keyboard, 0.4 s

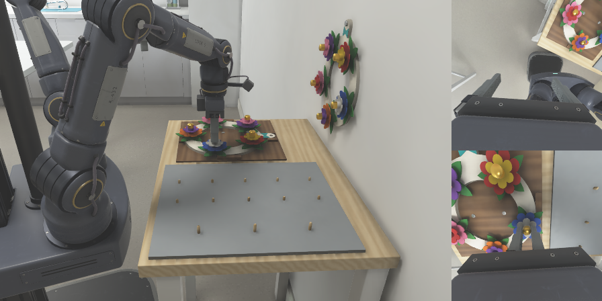R -26 414 874, 0 100 0, 6 0 -100, 17. L -263 221 1136, 0 100 0, 37 0 -93, 110. Base. Camera 473, 1 47 89, 100 -1 0

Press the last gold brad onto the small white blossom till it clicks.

R> a1 f5 s1 x17 L> a1
